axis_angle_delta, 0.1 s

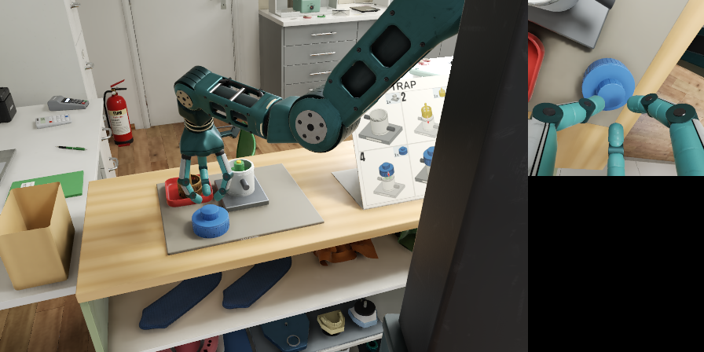R 348 395 959, -22 -6 -97, -94 -25 22, 31, tips 0 -24 152, 20 12 152, -21 12 153. Camera -411 241 1442, 86 3 -50, 3 -100 -2

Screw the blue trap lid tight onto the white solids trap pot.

position: 0.1 0.0 -0.3; gripper: 3.9; thumb: 0.0 -0.6 0.0; index: 0.5 0.3 0.0; middle: -0.5 0.3 0.0
